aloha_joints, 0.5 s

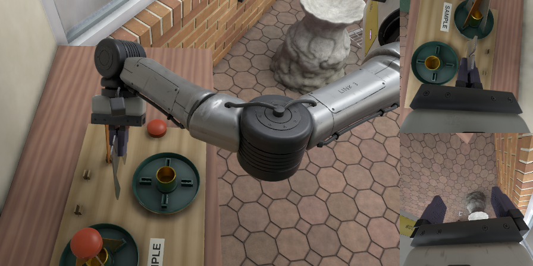R joints 99 24 -76 108 102 -103 -158, 444 -46 1037, 2 3 -100, 90 -44 1, 94. L joints 97 56 -104 83 -120 111 127, 549 527 920, -17 68 -72, 97 26 1, 2. Torso joints 201. Base. Camera 309 840 1496, 14 -56 -81, -96 -29 4
[1.696, 0.970, -1.808, 1.444, -2.088, 1.944, 2.213, 0.02, 1.728, 0.427, -1.324, 1.879, 1.789, -1.791, -2.761, 1.00, 0.201, 0.000, 0.000, 0.000]

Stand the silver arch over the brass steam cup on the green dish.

[1.822, 1.084, -2.004, 1.804, -1.959, 1.971, 2.482, 0.00, 1.733, 0.425, -1.321, 1.872, 1.793, -1.795, -2.764, 1.00, 0.198, 0.000, 0.000, 0.000]
